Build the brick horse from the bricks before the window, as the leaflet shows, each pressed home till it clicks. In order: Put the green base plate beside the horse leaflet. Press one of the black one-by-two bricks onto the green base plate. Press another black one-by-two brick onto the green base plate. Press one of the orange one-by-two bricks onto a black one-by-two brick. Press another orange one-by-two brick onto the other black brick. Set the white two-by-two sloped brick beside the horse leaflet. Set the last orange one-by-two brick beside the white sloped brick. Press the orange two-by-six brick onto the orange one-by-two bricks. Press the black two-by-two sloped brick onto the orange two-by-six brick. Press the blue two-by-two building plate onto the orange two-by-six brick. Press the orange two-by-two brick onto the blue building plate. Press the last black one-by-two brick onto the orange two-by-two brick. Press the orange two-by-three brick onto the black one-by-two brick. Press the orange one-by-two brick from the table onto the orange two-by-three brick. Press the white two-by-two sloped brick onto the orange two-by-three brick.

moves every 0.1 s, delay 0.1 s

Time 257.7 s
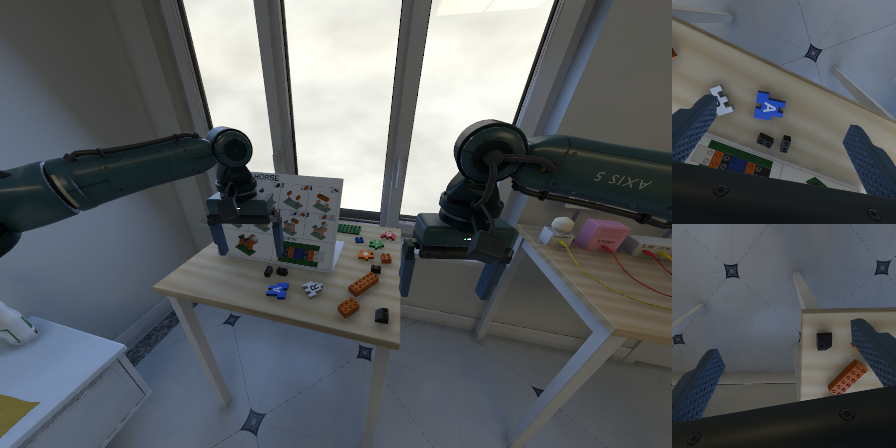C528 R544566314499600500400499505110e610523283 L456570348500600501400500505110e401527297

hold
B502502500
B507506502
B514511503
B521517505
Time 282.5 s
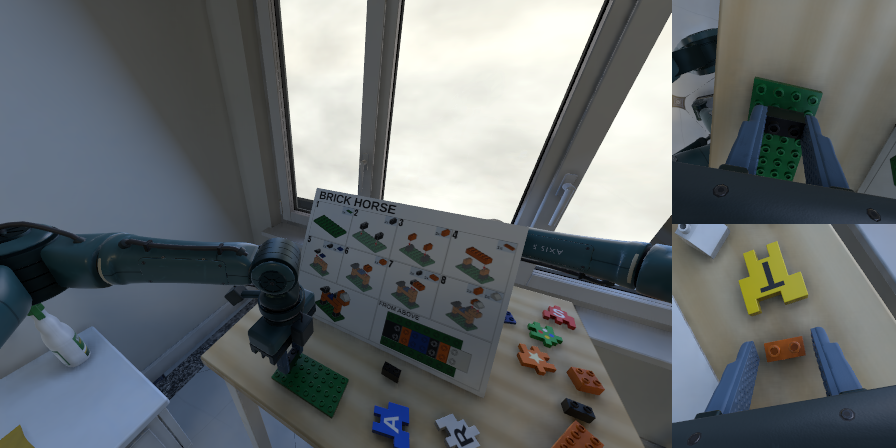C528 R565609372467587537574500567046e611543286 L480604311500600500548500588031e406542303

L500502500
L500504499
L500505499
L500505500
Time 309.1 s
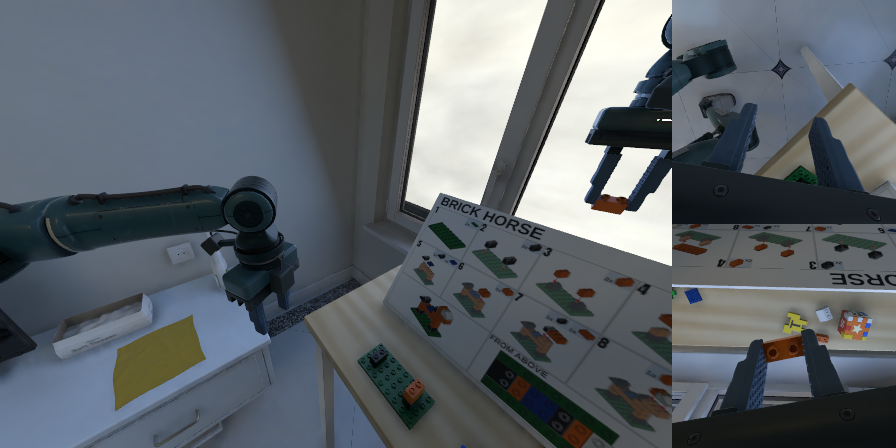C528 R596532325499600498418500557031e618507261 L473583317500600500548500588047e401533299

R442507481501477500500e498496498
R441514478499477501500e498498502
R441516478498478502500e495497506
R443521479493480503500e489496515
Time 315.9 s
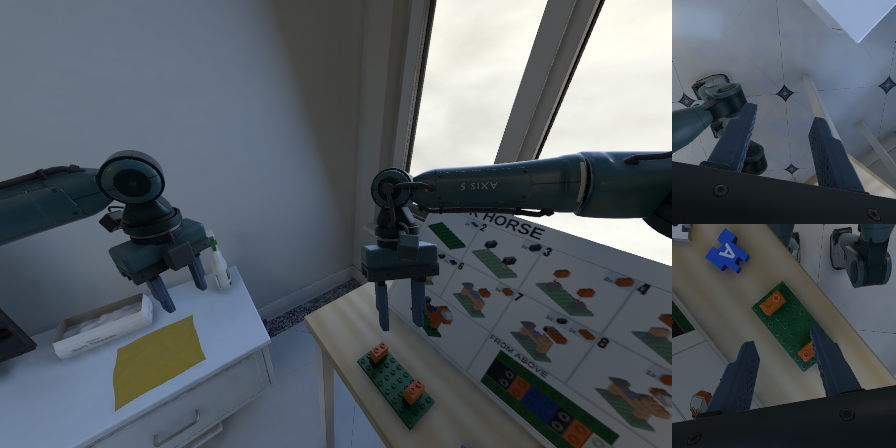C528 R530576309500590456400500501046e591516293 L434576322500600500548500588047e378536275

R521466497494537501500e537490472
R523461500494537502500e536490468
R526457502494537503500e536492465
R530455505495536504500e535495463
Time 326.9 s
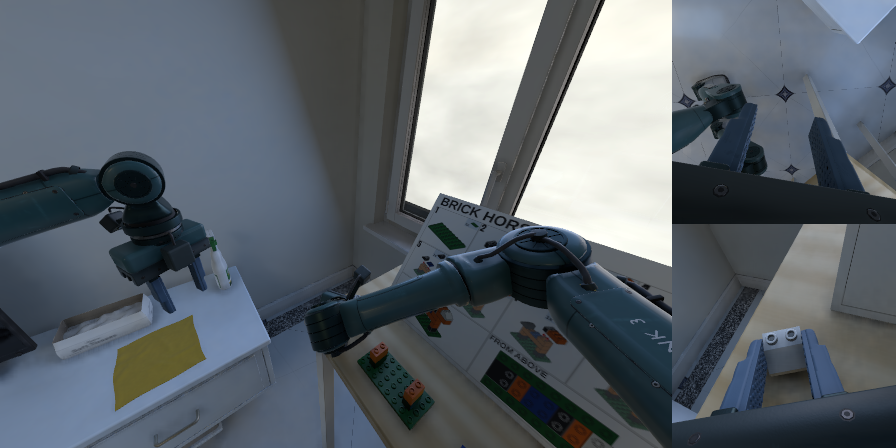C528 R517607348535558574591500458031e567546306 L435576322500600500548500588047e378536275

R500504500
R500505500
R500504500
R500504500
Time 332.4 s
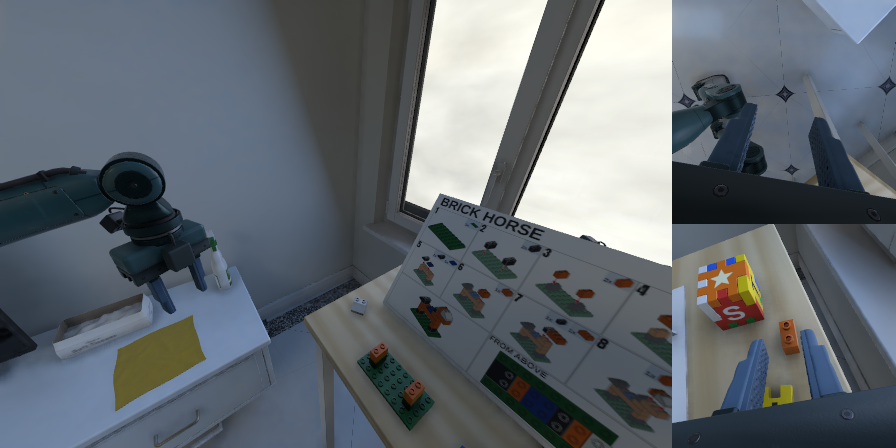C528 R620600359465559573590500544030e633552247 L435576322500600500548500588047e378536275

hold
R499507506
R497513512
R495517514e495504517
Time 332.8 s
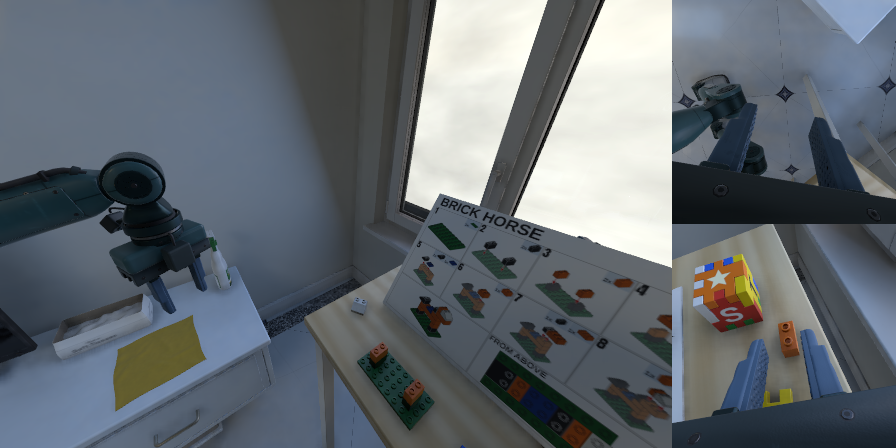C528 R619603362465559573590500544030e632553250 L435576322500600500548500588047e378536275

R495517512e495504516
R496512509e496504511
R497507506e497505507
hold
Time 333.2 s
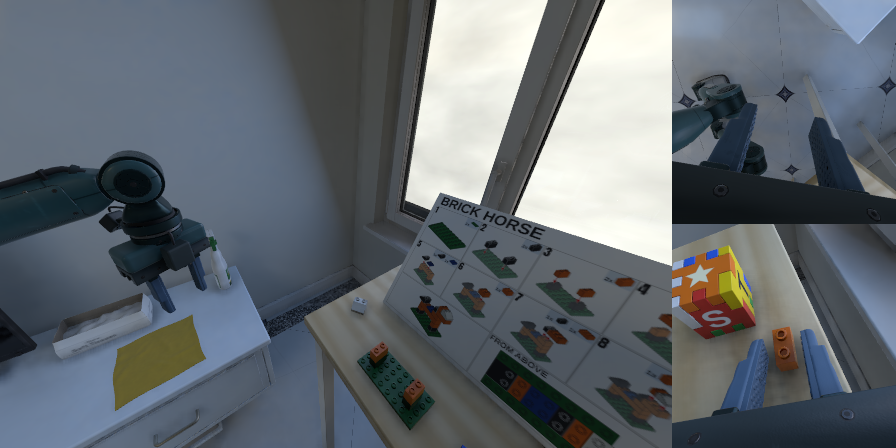C528 R617608366464559573590500544030e631555255 L435576322500600500548500588047e378536275

R500501500
R500500500
hold
R500500500500499500470
hold
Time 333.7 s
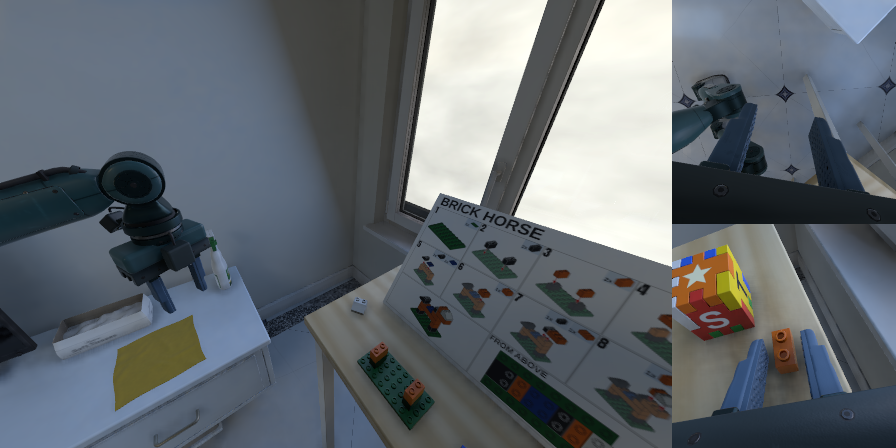C528 R618608366464559573590500544020e630555255 L435576322500600500548500588047e378536275

hold
hold
R500498499
R503490496500498499500
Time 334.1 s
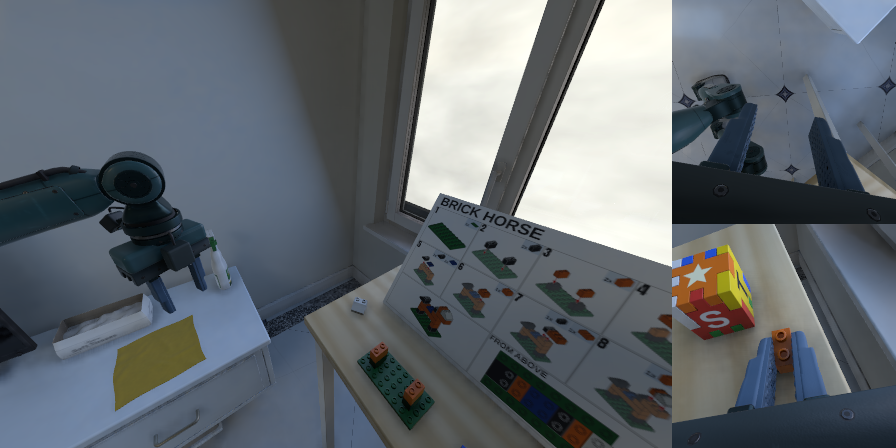C528 R617608366464559573590500544015e630555255 L435576322500600500548500588047e378536275

R506480492500496499500
R511469486499491500500
R516463481498486500500
R519454478498481499500
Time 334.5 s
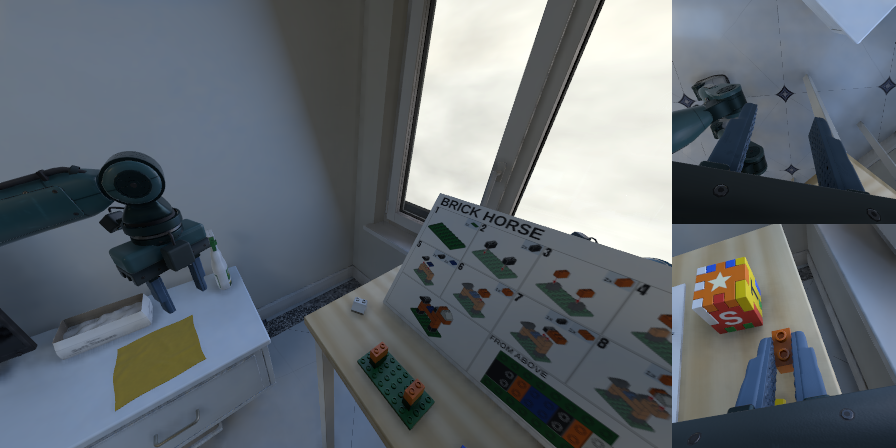C528 R622596360456560567584500555015e632552251 L435576322500600500548500588047e378536275

R519447475498479498500
R513440476497482497500
R506437480496487496500
R495435485495495495500
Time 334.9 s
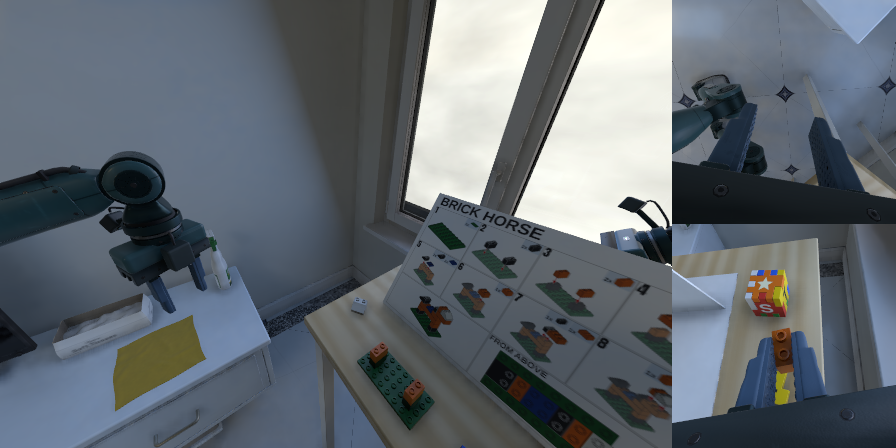C528 R627569349444565551567500575015e632546253 L435576322500600500548500588047e378536275

R485435490495502495500
R475439494495507495500
R466443496495510496500e498482499
R456450496496513496500e498482501
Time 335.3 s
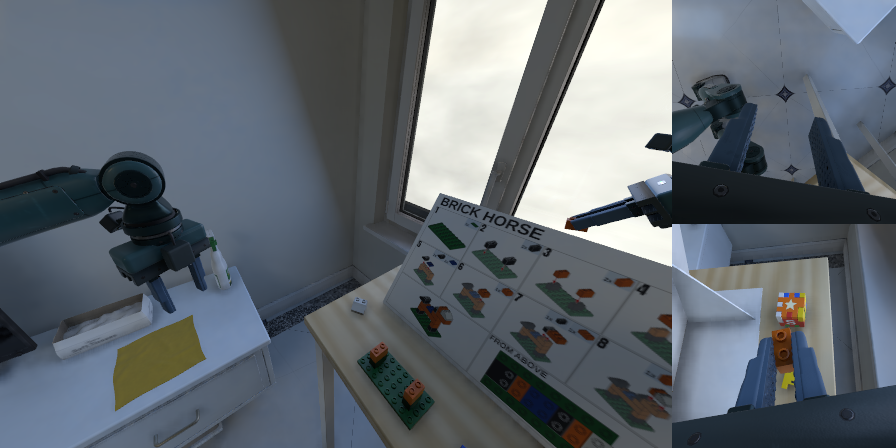C528 R618547347452572551573500568015e632538252 L435575322500600500548500588047e378536275

R450457496497514497500e497484504
R443465497498514499500
R439472497498514500500
R437479496499515500500
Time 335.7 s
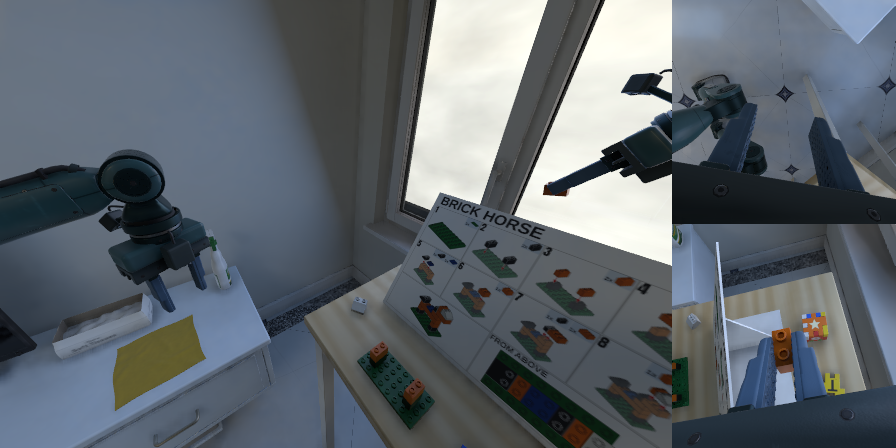C528 R595531346466575557586500552015e630532256 L435575322500600500548500588047e378536275

R436485496500515500500
R434493498500515501500
R434499499500516501500
R435507500501518501500e475477531
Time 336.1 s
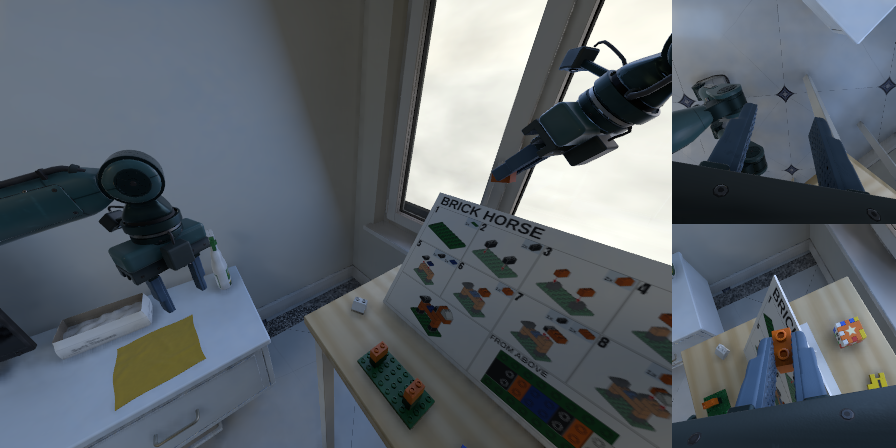C528 R564528345482575564596500528015e623525266 L435575322500600500548500588047e378536275

R437515501501519501500
R440524502502518501500
R443533502502518500500
R449539500503517500500
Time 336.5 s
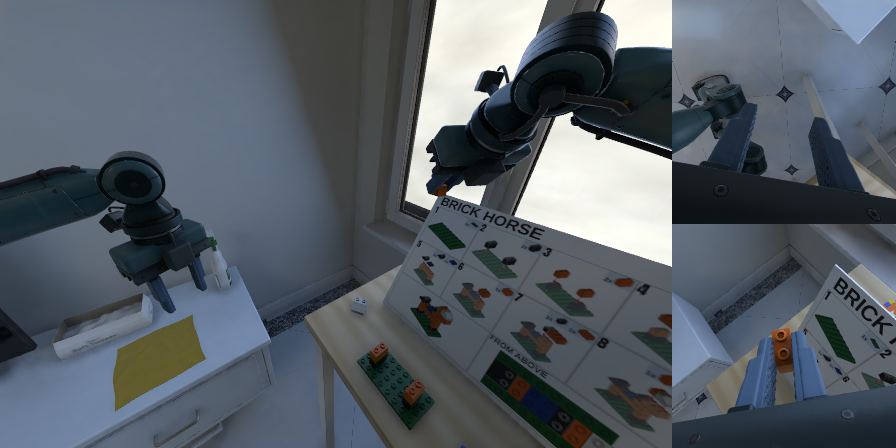C528 R542537346497573568600499505015e609517281 L435576322500600500548500588047e378536275

R453545499504516501500
R457550496505513501500e457503531
R460554494505510500500
R464555491505507499500
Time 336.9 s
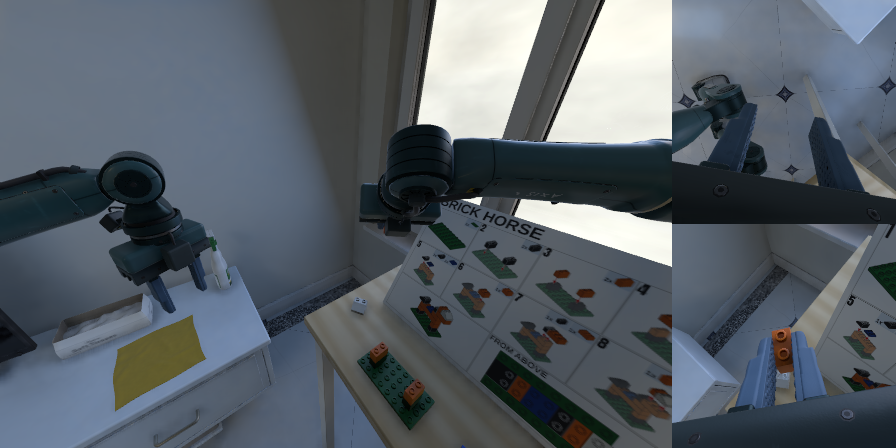C528 R523558345511569572599500485015e590519295 L435576322500600500548500588047e378536275

R467556490505506500500
R469558488505504500500
R471558488505503499500e456527517
R476553489505502499500
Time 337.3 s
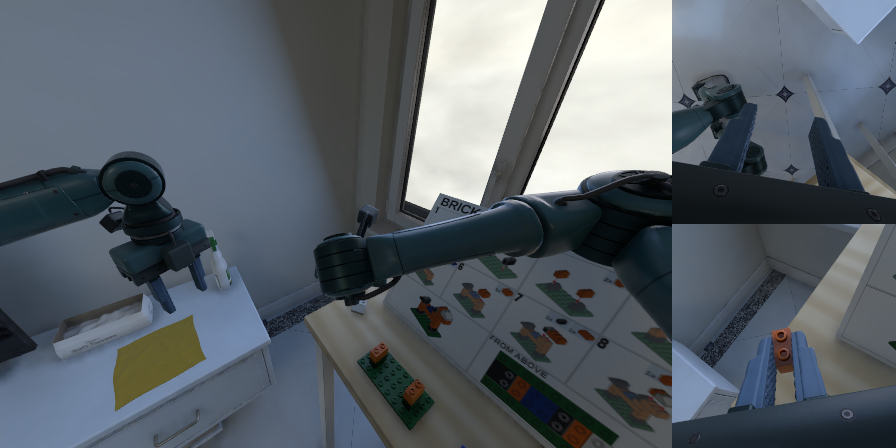C528 R510581341517563576598500478015e572529304 L435576322500600500548500588047e378536275

R480549490504501500500
R486542493502500500500
R490538495502500500500
R494531496
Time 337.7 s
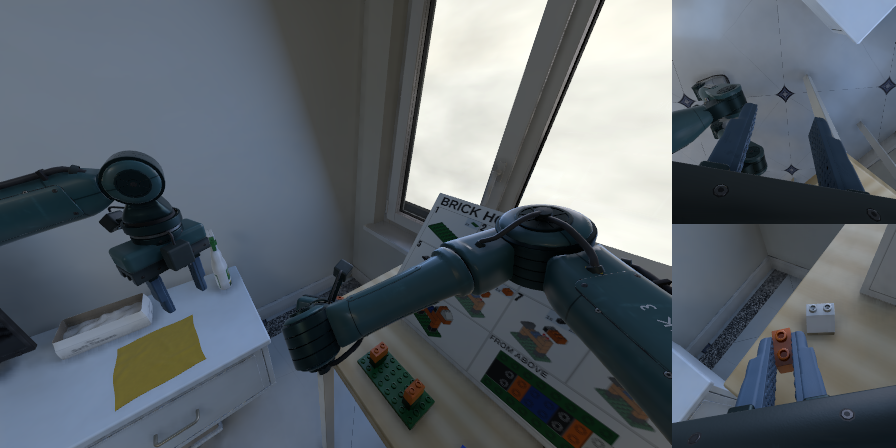C528 R503600338519559578597500477015e561541307 L435576322500600500548500588047e378536275

R497525497
R499514499
hold
hold
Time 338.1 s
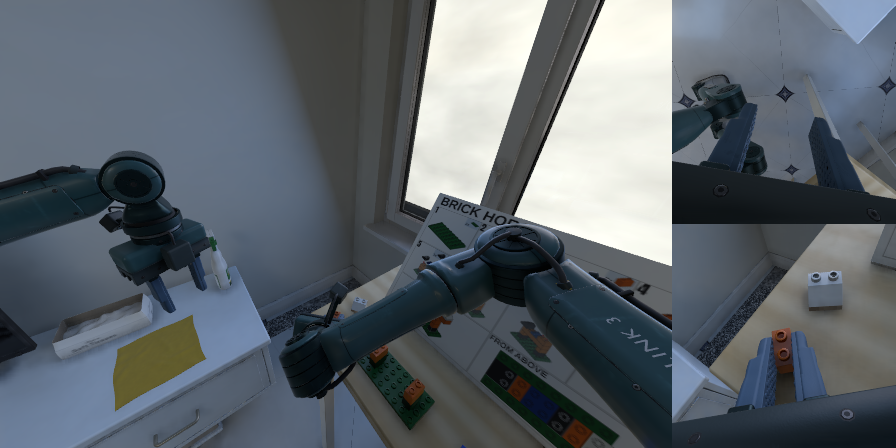C528 R502607337518559579597500477015e559545307 L435576322500600500548500588047e378536275

hold
R500500500
R500502500
R500503500
R500504500
R500504500
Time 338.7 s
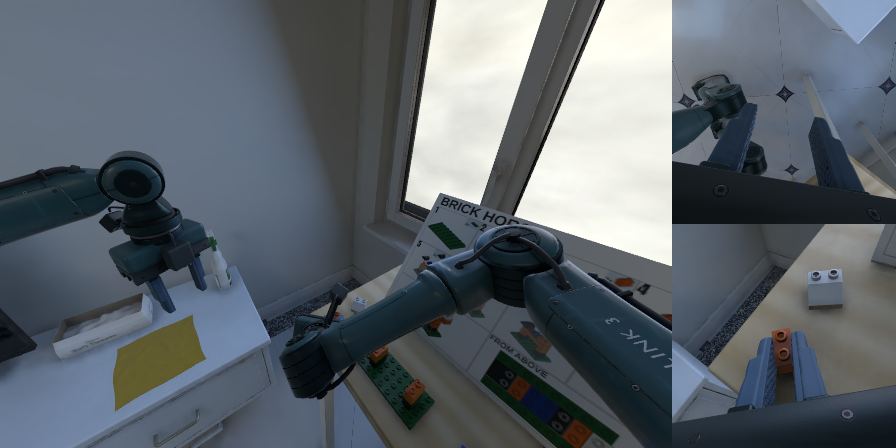C528 R502608337519559579597500477015e559546307 L435576322500600500548500588047e378536275

R500504500
R500500500
hold
hold
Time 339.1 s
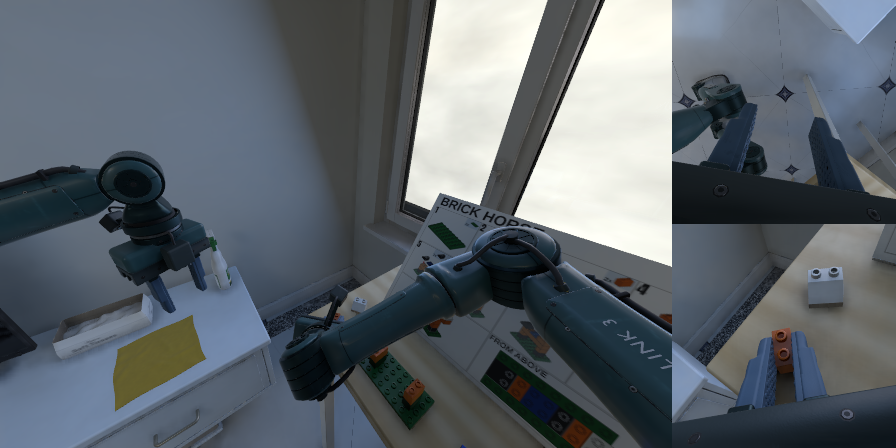C528 R502608337518559579597500477015e559546307 L435576322500600500548500588047e378536275

hold
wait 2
R500500500500500500525
hold
hold
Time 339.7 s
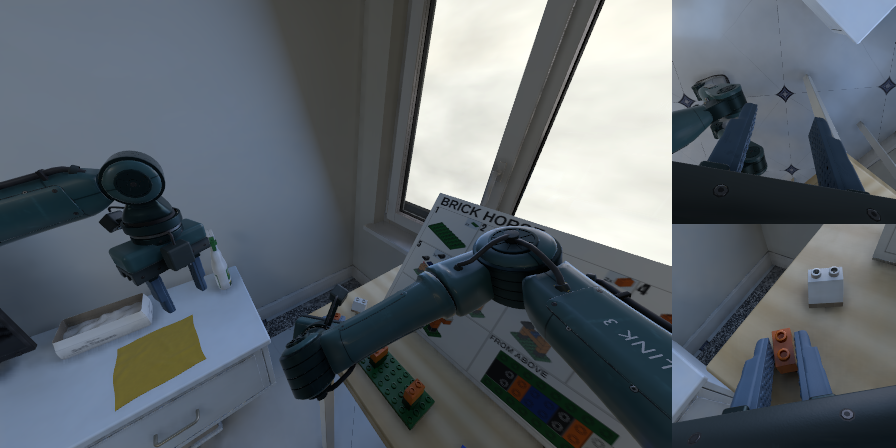C528 R502608337518559579597500477033e559546307 L435576322500600500548500588047e378536275

hold
hold
R500493500
R500482500500500500506e501485500 Le500500500
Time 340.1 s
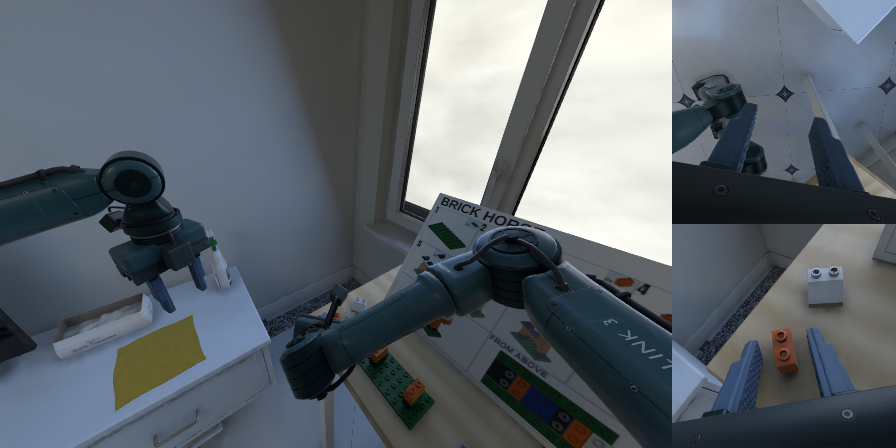C528 R502607337518559579597500477040e559546307 L435576322500600500548500588047e378536275

R498474494497494500500e508474499
R495472485493483500500e522470497
R499473479489474500500e542470493
R507474477487468500500e560471486
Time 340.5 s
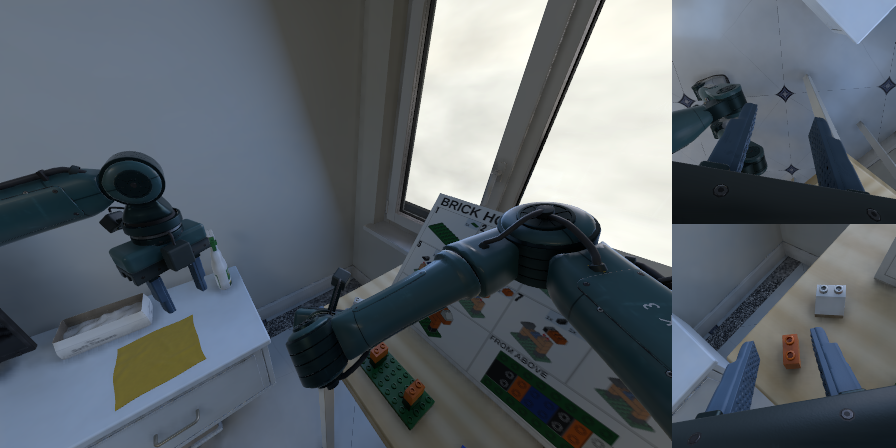C528 R501596332502566575600499498046e568534305 L435576322500600500548500588047e378536275

R517477479486466498500e571473477
R526481482486465496500e575478467
R531487485487466495500e570484461
R533490489488467494500e558484459
